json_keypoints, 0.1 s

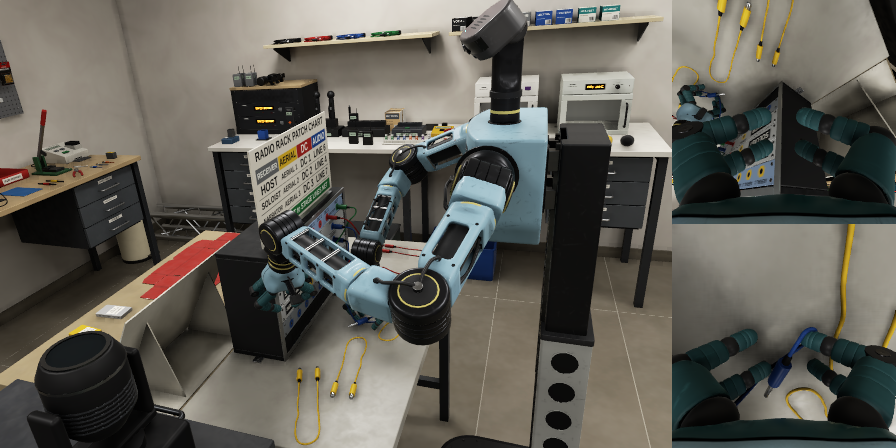R 389 8 800, 3 5 -100, -97 26 -2, 38, tips 19 -32 115, 19 22 113, -19 32 116, -19 -21 112. L 468 316 1038, 26 -29 -92, 74 67 0, 21, tips 19 18 109, 19 -19 109, -19 -19 109, -19 19 109. Base. Camera -20 1137 1607, 36 -85 -38, -93 -36 -8
{"right": {"points": [385.2, 2.3, 919.5, 417.0, 0.3, 800.2, 361.3, 15.2, 799.1], "thumb": [18.6, -32.1, 115.5], "index": [18.6, 21.8, 112.6], "middle": [-18.6, 32.5, 115.9], "ring": [-18.6, -21.1, 112.4]}, "left": {"points": [437.0, 350.1, 1148.4, 483.5, 329.4, 1037.8, 453.1, 301.8, 1037.8], "thumb": [18.6, 18.4, 109.4], "index": [18.6, -18.8, 109.1], "middle": [-18.6, -18.7, 109.0], "ring": [-18.6, 18.9, 109.0]}, "base": [0.0, 0.0, 0.000]}

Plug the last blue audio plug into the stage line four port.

{"right": {"points": [389.3, -0.1, 909.8, 435.1, -5.0, 789.9, 346.2, 18.0, 790.1], "thumb": [18.6, -50.8, 118.7], "index": [18.6, 66.4, 114.2], "middle": [-18.6, 34.0, 116.1], "ring": [-18.6, -65.2, 114.9]}, "left": {"points": [439.4, 350.1, 1147.8, 485.6, 329.6, 1037.0, 455.1, 301.9, 1037.1], "index": [18.6, -18.6, 109.0], "middle": [-18.6, -19.3, 109.3], "ring": [-18.6, 18.7, 108.8]}}
